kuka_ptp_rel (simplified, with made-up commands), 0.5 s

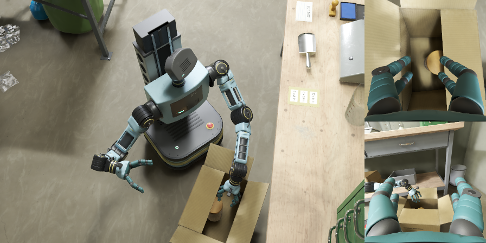R joints -1 43 65 120 -67 87 -109, 372 -402 708, 77 63 -11, 62 -78 -10, 112, tips 19 -66 131, 19 66 131, -19 66 131, -19 -66 131. L joints 56 0 -60 54 -120 63 -108, 576 -90 305, 17 -47 -86, -87 -49 9, 54, tips 19 35 131, 19 -35 131, -19 -35 131, -19 36 131. Torso joints 165. Camera 1070 -520 2370, -44 22 -87, 56 82 -8

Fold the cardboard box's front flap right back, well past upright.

L: PTP_REL {A1 -5.25, A2 0.64, A3 2.69, A4 3.53, A5 3.45, A6 2.56, A7 15.72}
L: GRIP(54.8)
